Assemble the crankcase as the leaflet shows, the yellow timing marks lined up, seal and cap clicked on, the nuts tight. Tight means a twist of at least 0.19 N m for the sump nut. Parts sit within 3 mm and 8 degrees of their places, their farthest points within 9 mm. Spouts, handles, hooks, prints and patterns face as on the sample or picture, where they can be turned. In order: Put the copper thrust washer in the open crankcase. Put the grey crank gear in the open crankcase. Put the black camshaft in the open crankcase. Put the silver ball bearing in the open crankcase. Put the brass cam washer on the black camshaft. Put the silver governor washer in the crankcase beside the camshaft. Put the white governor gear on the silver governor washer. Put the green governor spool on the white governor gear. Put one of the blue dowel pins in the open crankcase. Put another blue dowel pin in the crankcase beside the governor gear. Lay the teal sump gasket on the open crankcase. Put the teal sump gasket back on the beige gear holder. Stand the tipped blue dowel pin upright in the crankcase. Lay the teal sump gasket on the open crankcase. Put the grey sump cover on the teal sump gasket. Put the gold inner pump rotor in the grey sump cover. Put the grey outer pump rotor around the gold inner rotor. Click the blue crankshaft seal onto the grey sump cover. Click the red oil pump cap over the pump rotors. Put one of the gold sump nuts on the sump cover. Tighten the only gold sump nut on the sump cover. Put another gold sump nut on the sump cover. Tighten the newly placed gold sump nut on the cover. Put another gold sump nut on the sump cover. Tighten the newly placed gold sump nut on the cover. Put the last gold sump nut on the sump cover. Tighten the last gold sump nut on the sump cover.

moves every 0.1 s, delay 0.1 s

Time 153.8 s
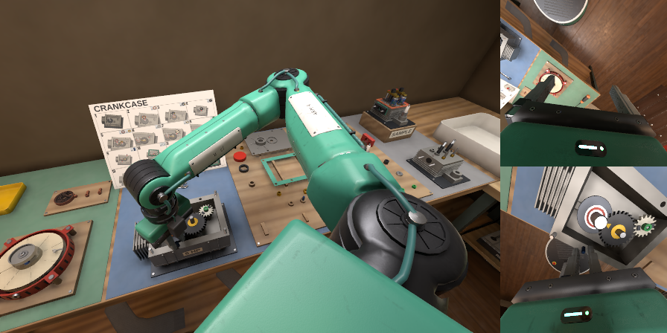C542 R457631324500600501555499584016e526560383 L372548244500600500434500425110e381510152 E451542

hold
hold
hold
R500499499500500500483
hold
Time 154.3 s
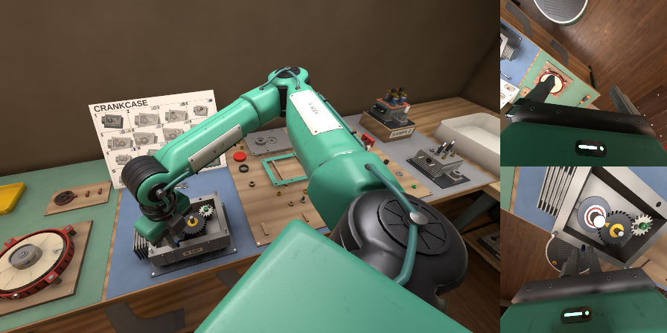C542 R457629324500600501555499584016e526559383 L372548244500600500434500425110e381510152 E451542

R501499500
hold
R501501500
R501504499
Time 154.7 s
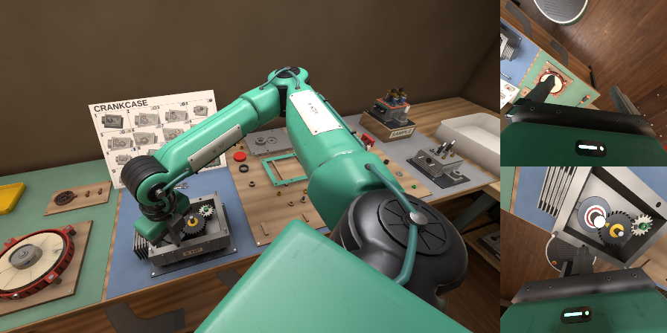C542 R456629324501600501555499584000e526559383 L372548244500600500434500425110e381510152 E451542

R501507499e498500500
R502508500
R502509500
R502509500
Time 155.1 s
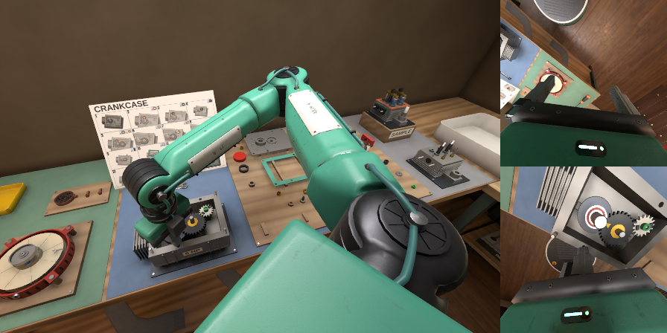C542 R456631325500600501555499584000e526559383 L372548244500600501434500425110e381510152 E451542

hold
hold
hold
R502510500
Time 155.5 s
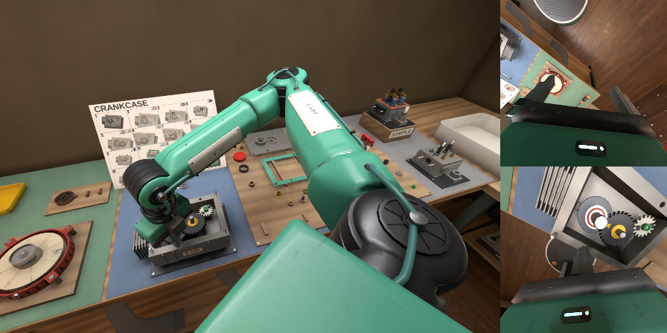C542 R456631325500600501555499584000e526559383 L372548244500600500434500425110e381510153 E451542

R502513500
R502515500
R502517500
R502513500
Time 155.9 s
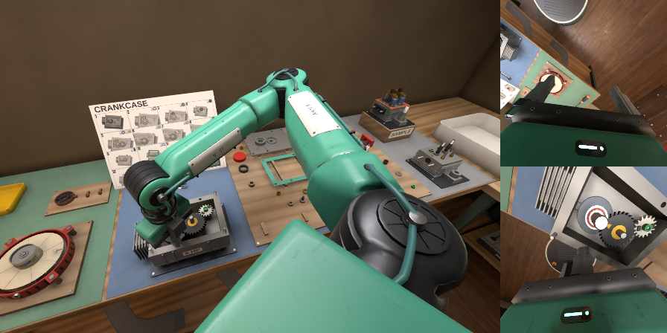C542 R456632325500600501555499584000e525560384 L372548244500600501434500425110e380510153 E451542

R503508500
R502504500
R502500500
R502499500
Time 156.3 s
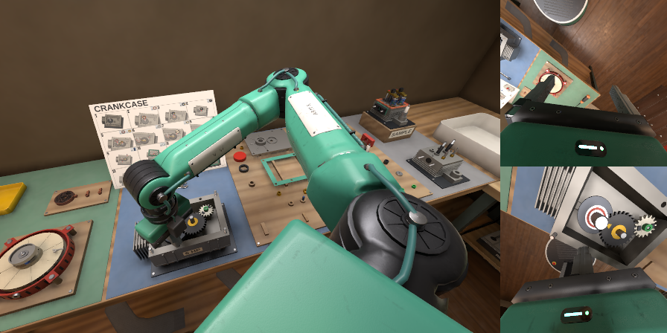C542 R456632324501600501555499584000e526560383 L372548244500600500434500425110e381510152 E451542

hold
hold
hold
R501495500500500500526
R501492500
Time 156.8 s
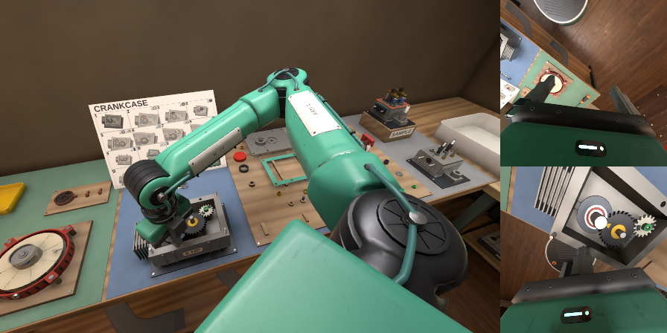C542 R457632324501600501555499584000e526560383 L372548244500600500434500425110e381510152 E451542

R500493500
hold
R501499499
R501499499
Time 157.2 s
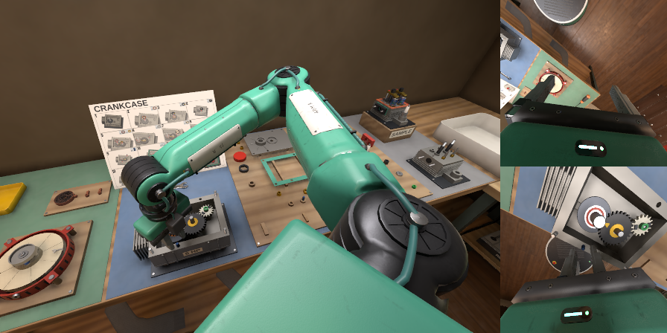C542 R457630324501600501555499584026e526559383 L372548244500600500434500425110e381510152 E451542

hold
hold
R504492501500499500500
R508485503500498500500
R514481507500496500500
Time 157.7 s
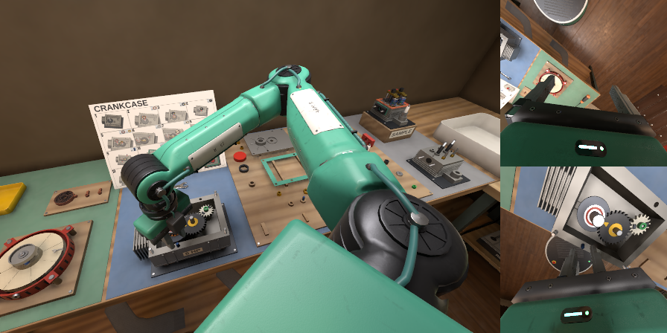C542 R458627325501600501554499584026e528557383 L372548244500600500434500425110e381510152 E451542

R521483511500493500500
R532491516500491500500e544495503
R541500522500489501500e555501499
R546506525500488500500e565506497
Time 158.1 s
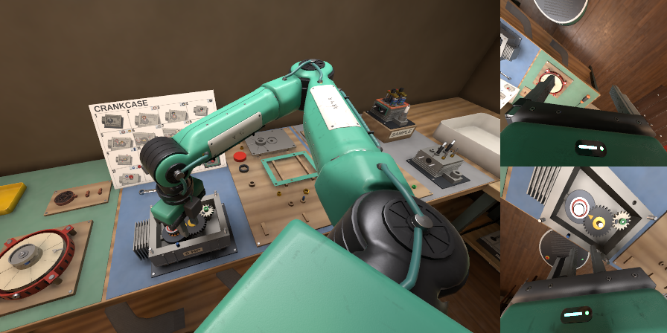C542 R467622330500600501545499589026e539555384 L372548244500600500434500425110e381510152 E451542

R549511526500488500500e567509491
R549513525500488500500
R548512525500487500500
R547513525500487499500
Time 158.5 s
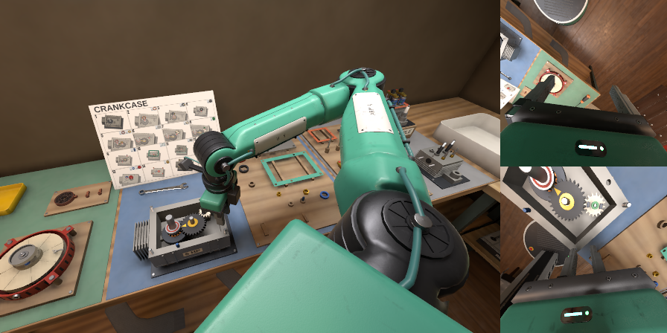C542 R490628342499600500526500597026e575560378 L372548244500600500434500425110e381510152 E451542

R547512525501488499500
R547513525501488500500
R548512526500487500500
R548512525500487500500
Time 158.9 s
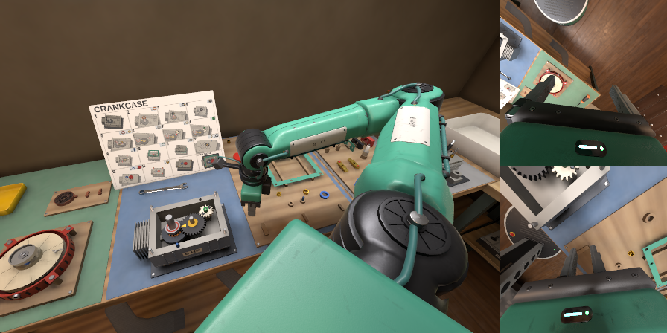C542 R507633351500600500510500599026e594563368 L372548244500600500434500425110e381510152 E451542

R547512525501487500500e546506458
R547512525501487499500e540507459
R547512526500487499500
R547512525500487500500
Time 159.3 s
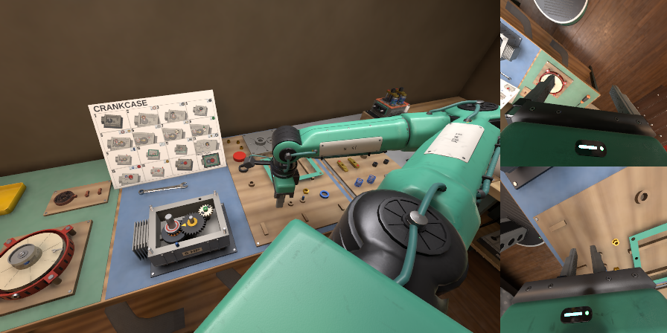C542 R529639364500600500489500599026e618565346 L372548244500600500434500425110e380510152 E451542

R546513524500488500500
R541510522501489499500e517500473
R533508518501491499500e512502480
R523505512500494500500
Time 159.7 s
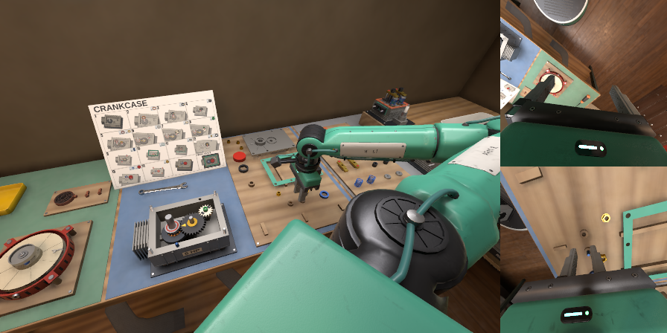C542 R545643372500600500475500597026e625565335 L372548244500600500434500425110e380510152 E451542

R513503506500497500500
R506500502
hold
R500499499
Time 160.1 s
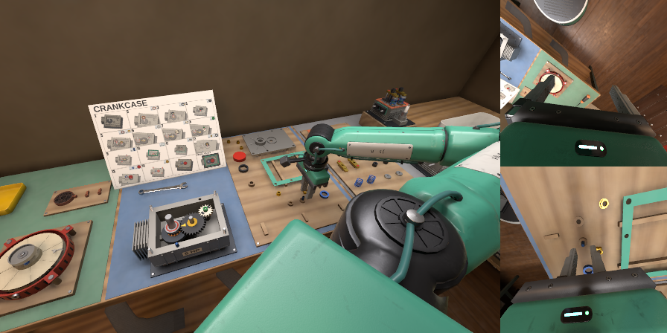C542 R550644375500600500471500596026e628565331 L372548244500600500434500425110e380510152 E451542

hold
R500499499500499500500
hold
hold
